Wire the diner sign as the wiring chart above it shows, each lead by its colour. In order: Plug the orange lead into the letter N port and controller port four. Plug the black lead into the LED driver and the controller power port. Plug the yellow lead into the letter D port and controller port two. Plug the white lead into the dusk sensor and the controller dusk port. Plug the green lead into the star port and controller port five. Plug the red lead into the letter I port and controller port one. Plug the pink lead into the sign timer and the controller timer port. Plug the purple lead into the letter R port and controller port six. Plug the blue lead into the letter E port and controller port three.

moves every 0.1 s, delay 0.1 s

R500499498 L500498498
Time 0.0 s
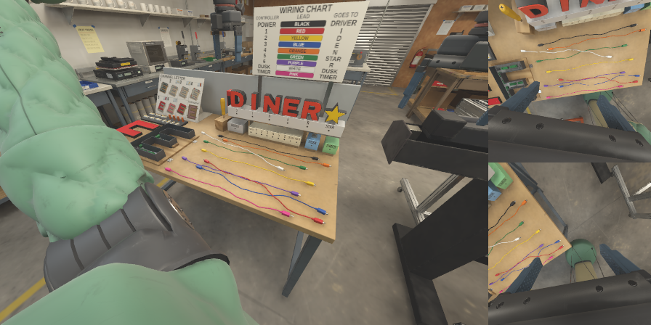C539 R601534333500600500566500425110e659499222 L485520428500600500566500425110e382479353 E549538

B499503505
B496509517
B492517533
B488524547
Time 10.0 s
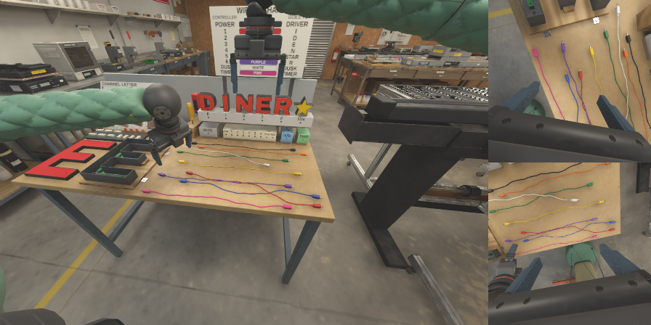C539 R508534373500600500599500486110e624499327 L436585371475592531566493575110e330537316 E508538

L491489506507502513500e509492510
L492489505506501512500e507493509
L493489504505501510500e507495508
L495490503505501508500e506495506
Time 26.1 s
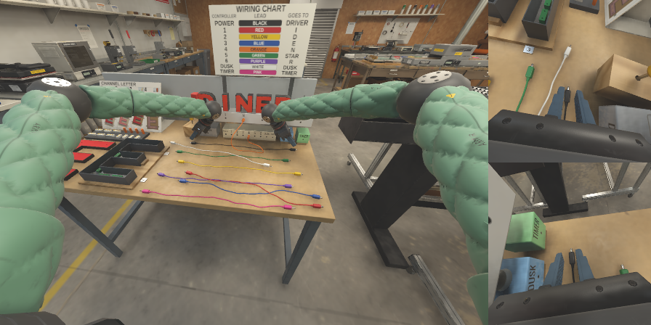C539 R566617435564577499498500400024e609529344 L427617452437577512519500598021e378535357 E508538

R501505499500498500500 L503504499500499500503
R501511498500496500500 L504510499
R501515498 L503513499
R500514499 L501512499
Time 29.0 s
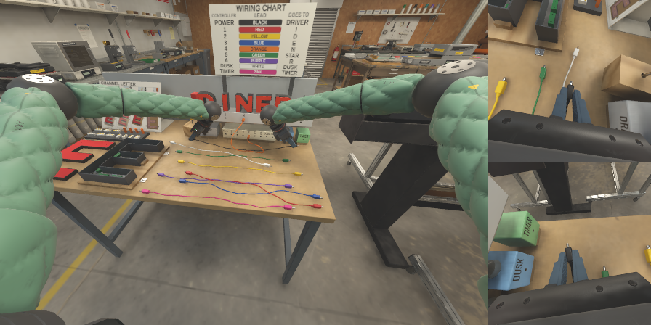C539 R562611422564576508511501401012e616521339 L428611439439577519527498596012e368530350 E508538

R485473445500489500500 L499472443502512499500
R481473447500487500500 L500473444502514499500
R470472460500483501500 L502473456502519499500
R456471476500478501500 L505471470502524498500e471491471
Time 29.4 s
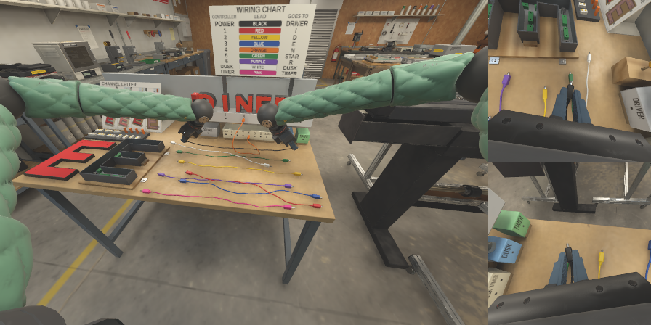C539 R553599402560577522531503405012e624511333 L428599418446577535548494587012e351526337 E508538

R445474498501476501500e474486508 L507473490502526497500
R440477516501476501500e466490513 L509477507502526496500
R441481530501476501500e464497516 L510481521502525496500
R443484536501477501500e465502516 L512484528502524495500
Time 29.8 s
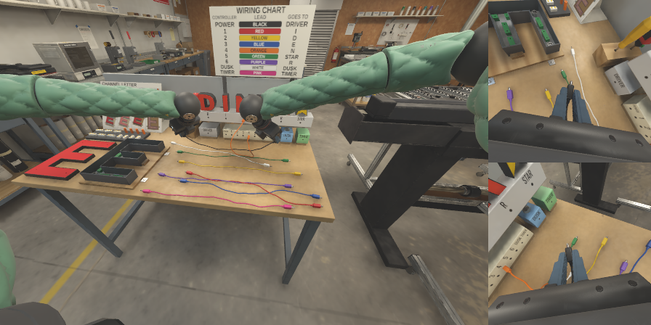C539 R529590407549577542562503422012e612504337 L431590419467578553576489564012e342524327 E508538

R446485540502479502500e465507517 L513485532503523496500
R448487541502480502500e465508516 L512486533503522496500
R448489541501480502500 L512487534503521496500
R447491542501480502500 L511490535502521496500
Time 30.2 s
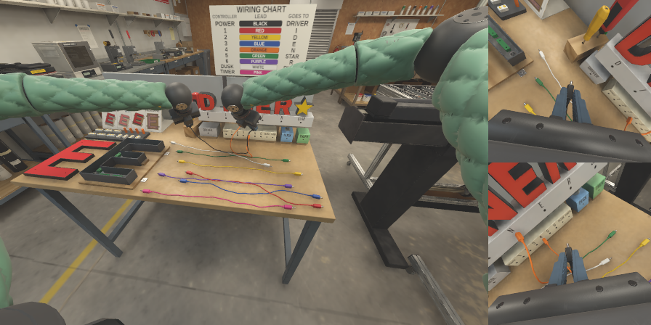C539 R506585424533577554582505443012e598505342 L436585433490577563592482536012e340525325 E508538

R448494543502481502500 L511494535502521496500
R449497543502481502500 L512497535502521496500
R451504542502481501500 L512502534503520496500e509509513
R455510539502482501500 L512511532502519497500e511510515
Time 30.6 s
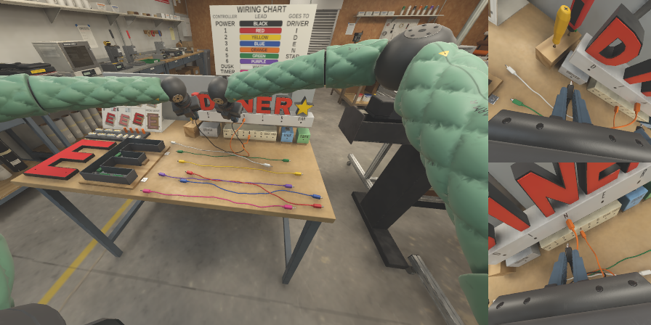C539 R484585443516577562594507468012e584512348 L441584448514576564597477507012e342528327 E508538

R467525531502485501500 L511525525502516497500e512515517
R480538523501489501500 L510539519501512498500
R491545515501493501500 L507545512501507499500
R498545509501496501500 L505546507500504500500
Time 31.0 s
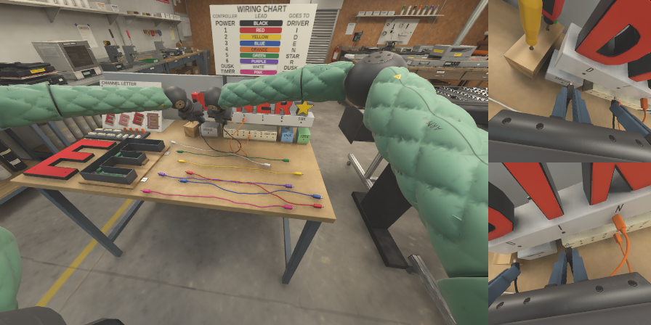C539 R473599453504576564598508484012e576524352 L445599457527574561596474489012e345534332 E508538

R501541505 L503541503e511519515
R501535502500499501500 L502535501500501500500e510516513
R501525500500499500500 L501524500e509513511
R501517499 L502516499e508510509
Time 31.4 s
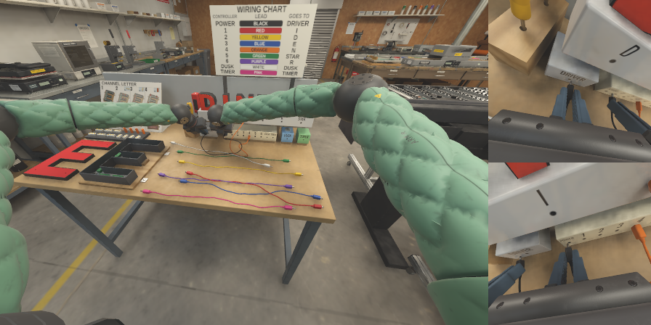C539 R473615455502576565599508486012e574534354 L445615459529574561596474486012e347540334 E508538

R501506499 L502506499e508505508
hold
hold
R501498499
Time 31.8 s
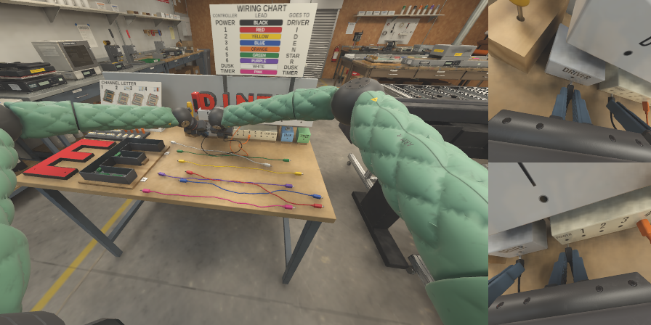C539 R473617455502576565599508486012e574534354 L446616459529574561596474486012e347540335 E508538

hold
R501499501 L501499500
R502498503 L501499502
R502498503 L501498504
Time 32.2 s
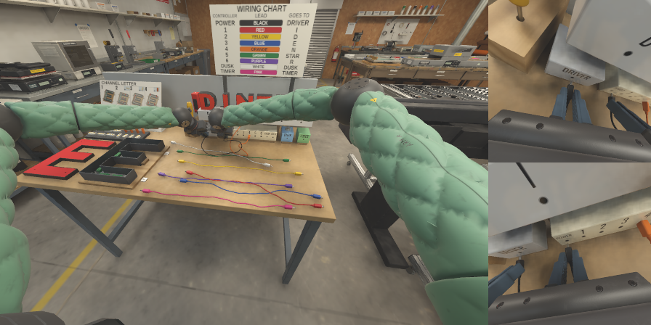C539 R473617456503576565599508486012e574535354 L446617460529574561596474486012e348540335 E508538

R502498503 L501498504
R502498504 L502498503
R502498504 L502498503
R502498505 L502498504
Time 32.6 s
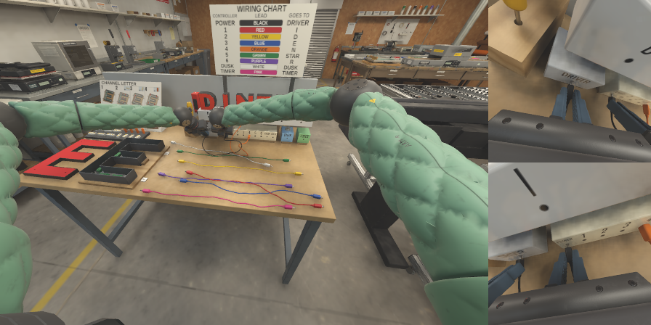C539 R473617458502577564599508486012e573535355 L446616462529574561596474486012e349540337 E508538

R502498506 L501499506
R502498507 L501499506
R502499508 L502499507
R503499510 L502499509
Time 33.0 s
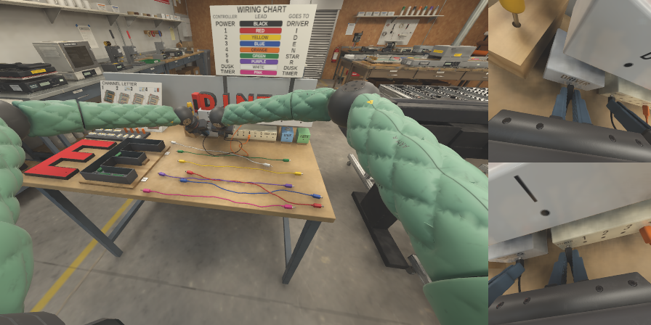C539 R474617460503577563599508486012e572536356 L446616464529575560596474486012e350540339 E508538

R503499509 L502499509
L501499506
R502499508
hold
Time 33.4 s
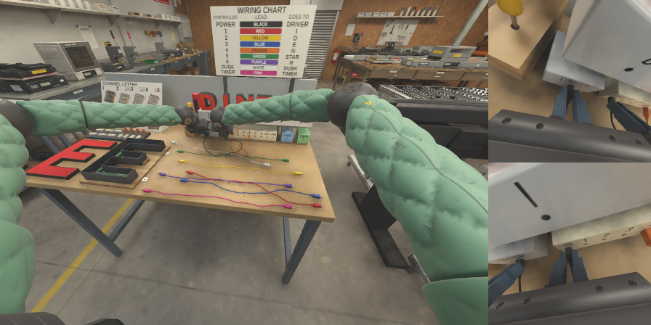C539 R474617461503578563599508486012e572537356 L446617465529575559596474486012e351541340 E508538

hold
R502499503 L501499502
R502499500503500501510 L500499499502499500510
R501499499502500500509 L500499498501499500509
L501499498501500500500
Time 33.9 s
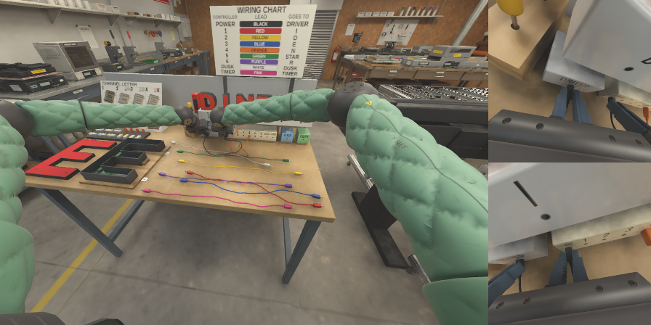C539 R474617460502577564599509486022e572537355 L446617464529574560596474487012e350541338 E508538

R500497497501500500500
R501494495 L500494496
R501488490 L497487491
R500481484 L495480485
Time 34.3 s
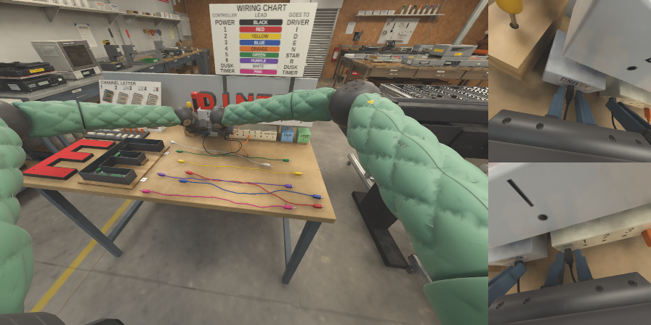C539 R474616459503576565599508486021e573535354 L446616463529574561596474486021e349540336 E508538

R500469474 L491470475
R503461466500501500500 L486463468500498501500e482490480
R513458458500506500500 L484459463500494502500e482487478
R526460455499512499500 L485461462499489503500e486487481
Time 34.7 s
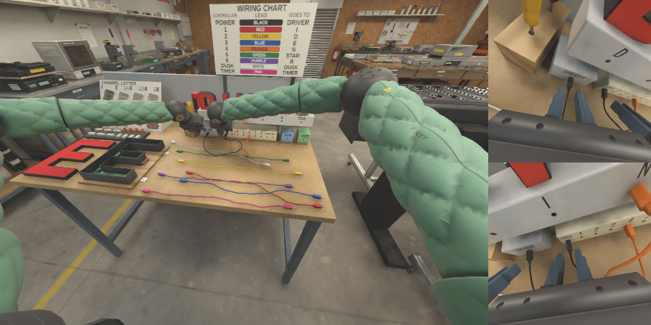C539 R474604448503576565598509485021e581523351 L441604452527574562596475488021e340536326 E508538

R541471456499519499500e517474490 L488472465499482504500
R552482460498524498500 L489482471499477506500
R558493464498527498500 L490492475498474506500
R558498465498529498500 L490497476498473506500
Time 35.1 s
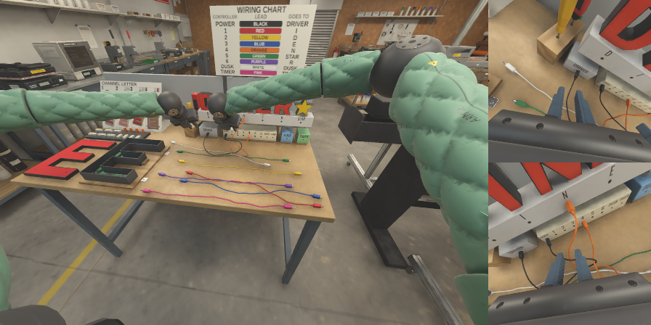C539 R492593431523576560590507458021e592512346 L435593439505575565597481515021e337531323 E508538

R556502466498529499500 L491501477497473505500
R557503464498529499500 L490503476497472504500
R556504465498528499500 L491504476497473504500e520493520
R555505465498529498500 L491506476497473504500e520493520
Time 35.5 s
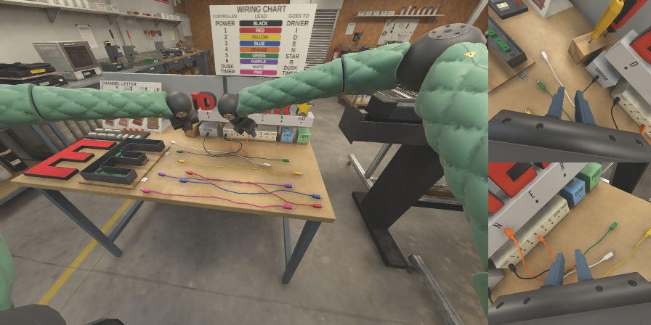C539 R516594416545577545566505425021e602510342 L430594429475577558584487552021e342528327 E508538

R554507466498529498500 L491507477497473504500
R553509466498528499500 L492509477497472504500
R553512466499528499500e525510493 L492511476497472504500
R552515466499529499500e517496491 L493514476496473503500
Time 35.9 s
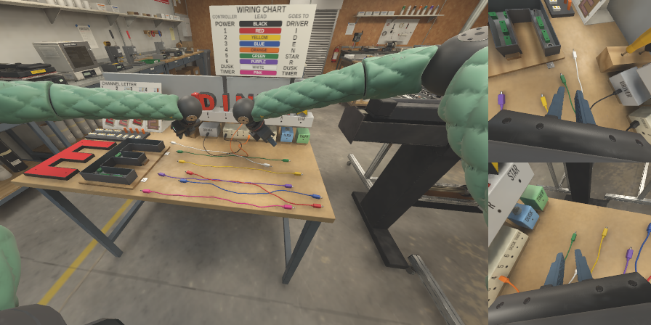C539 R538598402560577521531502405021e614512338 L426598420451577541558494581021e348527334 E508538

R547519469498527499500e514498493 L493520478497475503500
R541524471498524500500e517511496 L493525479497477503500
R531530479499518500500 L496530485498482502500
R520529487499512500500 L499528491499488501500
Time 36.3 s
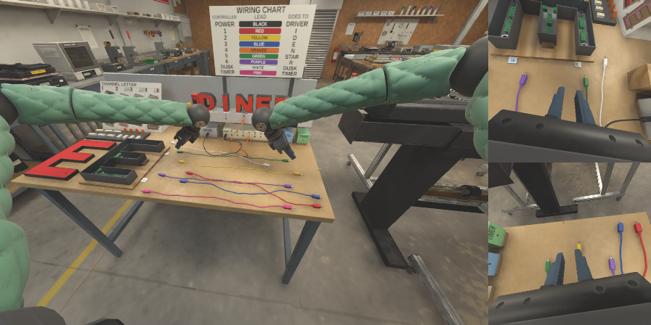C539 R556608390564577497494501400021e622513334 L423608411438577518527499596021e352532339 E508538

R512523492499508500500 L499522494499493500500
R507514495500505500500 L499514496499496500500
R503506496 L499505497
hold
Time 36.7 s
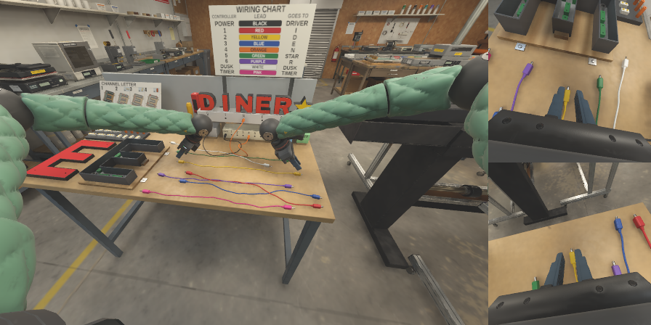C539 R561617387563577490484500401021e624518334 L422617409436576511517500599021e353535341 E508538

L501498498
hold
hold
hold
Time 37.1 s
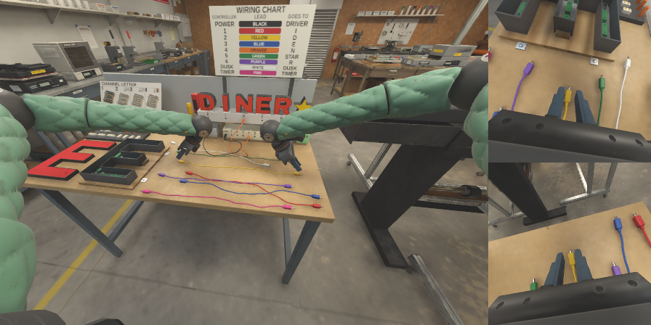C539 R561617387563577490484500401021e624518335 L422617409436576511517500599021e354536341 E508538

R500505499 L501505500500499500500
R500511499500501500500 L501511500
R501515499 L501514499
R501515499 L501513499
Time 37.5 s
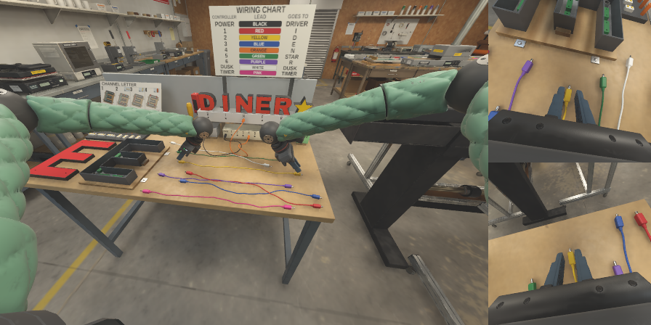C539 R561620387563577489483500401021e624521336 L422621410436577510516501599021e354538342 E508538

R501511499 L501510499e508505507
R501507499 L501507499
R501503498 L501502499
hold
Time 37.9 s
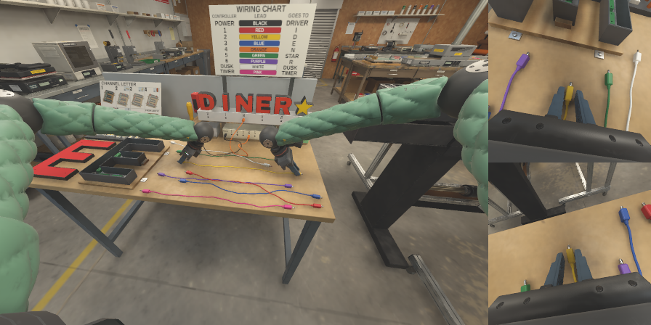C539 R561625387563577489483500401021e623523336 L422625409436576510516501599021e355538343 E508538

R500499499
R500499499500500500479 L501498499501500500479
hold
R501499499
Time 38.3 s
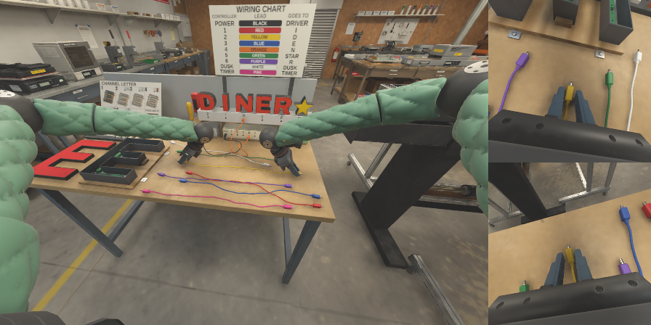C539 R561625387563576489483500401018e623523337 L422625409436576511516500599017e355538343 E508538

hold
hold
hold
R500489499 L501489499
